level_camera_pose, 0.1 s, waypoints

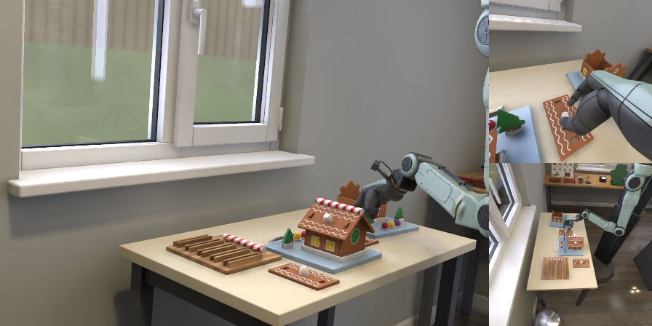R 360 447 1788, -46 89 -2, -4 0 100, 18, tips 20 31 148, 20 82 150, 8 52 89, -13 48 80. Base. Camera 501, 1 17 99, 100 -8 0
R590612697454589498496500600018t500500500i500500500m500500500r500500500 B500500500

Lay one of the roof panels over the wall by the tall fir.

Rt499501500 B500500499
